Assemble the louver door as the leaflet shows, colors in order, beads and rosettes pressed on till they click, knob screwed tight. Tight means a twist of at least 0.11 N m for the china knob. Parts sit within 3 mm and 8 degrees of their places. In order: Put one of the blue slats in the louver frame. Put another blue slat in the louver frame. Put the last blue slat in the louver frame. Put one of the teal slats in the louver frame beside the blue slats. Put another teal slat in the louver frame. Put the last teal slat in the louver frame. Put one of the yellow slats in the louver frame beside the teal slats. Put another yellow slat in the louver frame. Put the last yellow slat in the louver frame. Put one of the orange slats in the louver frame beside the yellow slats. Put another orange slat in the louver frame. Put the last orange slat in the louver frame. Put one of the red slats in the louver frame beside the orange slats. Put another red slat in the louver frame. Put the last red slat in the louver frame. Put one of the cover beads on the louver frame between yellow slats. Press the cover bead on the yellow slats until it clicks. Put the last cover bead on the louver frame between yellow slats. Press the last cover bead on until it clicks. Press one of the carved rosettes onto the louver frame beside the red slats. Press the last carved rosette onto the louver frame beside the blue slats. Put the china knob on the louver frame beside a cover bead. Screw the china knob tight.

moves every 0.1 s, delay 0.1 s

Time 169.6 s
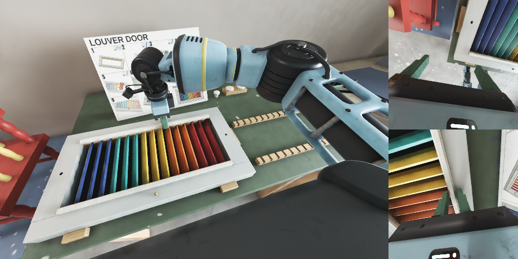C550 R473589331501600498474502597021e548529316 L401556259500600500596500527110e360526198

R489488496
R481494493
R482501494
R488505497
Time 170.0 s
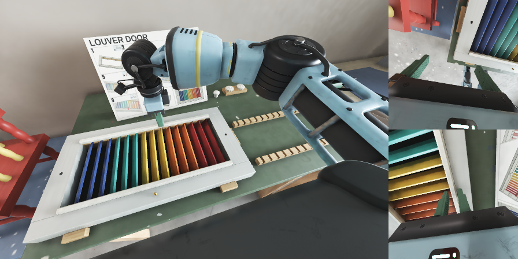C550 R469585330501600498474502597021e543527315 L401556259500600500596500527110e360526198

R495504498
hold
R500500500
R500500501500500500479
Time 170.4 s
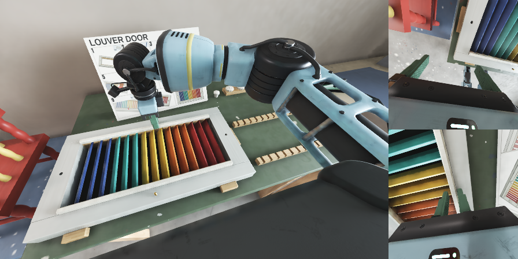C550 R466586329501600498474502597021e540528314 L401556259500600500596500527110e360526198

hold
hold
hold
hold
